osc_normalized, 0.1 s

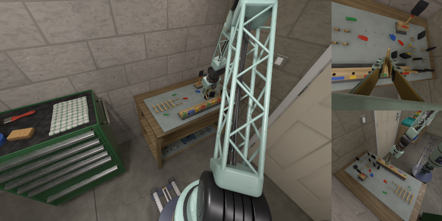R 719 -613 166, 38 -30 -87, -14 -95 27, 9. Base. Camera 52 171 860, 63 -34 -70, -48 -88 0

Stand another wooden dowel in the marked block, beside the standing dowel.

[-0.066, -0.099, -0.007, 0.011, -0.109, -0.013, 1.00, 0.000, 0.000, 0.000]
